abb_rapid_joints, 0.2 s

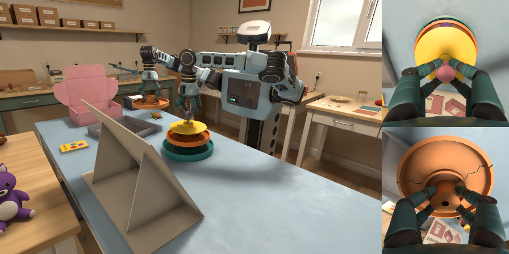R joints 130 64 -112 96 -67 92 68, 483 -309 170, 11 15 -98, -81 59 0, 31, tips 19 -23 131, 19 25 131, -19 23 131, -19 -26 131. L joints 120 7 -106 67 -58 92 158, 504 4 163, 0 0 -100, -20 98 0, 10, tips 19 13 130, 19 -12 130, -19 -11 130, -19 13 130. Torso joints 539. Base. Camera 1081 628 438, -64 -67 -37, -73 68 2
T_ROB_R: MoveAbsJ [129.9,63.8,-111.7,96.1,-67.5,92.3,67.9], vmax, fine, tool0;
T_ROB_R: g_MoveTo 31.5;
T_ROB_R: Set_thumb [18.8,-23.0,130.7];
T_ROB_R: Set_index [18.6,24.6,130.8];
T_ROB_R: Set_middle [-18.6,23.0,130.6];
T_ROB_R: Set_ring [-18.6,-25.5,130.9];
T_ROB_L: MoveAbsJ [120.5,7.2,-106.2,66.9,-57.8,91.7,157.7], vmax, fine, tool0;
T_ROB_L: g_MoveTo 9.5;
T_ROB_L: Set_thumb [19.2,13.3,129.8];
T_ROB_L: Set_index [18.6,-12.4,130.1];
T_ROB_L: Set_middle [-18.6,-10.8,130.1];
T_ROB_L: Set_ring [-18.6,13.1,130.3];
Set_torso [539.3];
Set_base [0.0,0.0,0.0];

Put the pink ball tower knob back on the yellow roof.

T_ROB_R: MoveAbsJ [129.9,63.7,-111.6,96.1,-67.5,92.4,67.9], vmax, fine, tool0;
T_ROB_R: g_MoveTo 16.5;
T_ROB_R: Set_thumb [18.2,-10.1,126.8];
T_ROB_R: Set_index [19.6,0.9,122.0];
T_ROB_R: Set_middle [-18.6,-0.5,120.9];
T_ROB_R: Set_ring [-17.6,-0.3,121.1];
T_ROB_L: MoveAbsJ [120.2,7.2,-106.6,67.2,-57.8,91.2,159.2], vmax, fine, tool0;
T_ROB_L: g_MoveTo 0.0;
T_ROB_L: Set_thumb [18.4,7.1,127.9];
T_ROB_L: Set_index [18.6,-1.7,125.5];
T_ROB_L: Set_middle [-18.6,-0.7,125.6];
T_ROB_L: Set_ring [-18.6,1.9,125.5];
Set_base [-0.1,0.1,0.0];
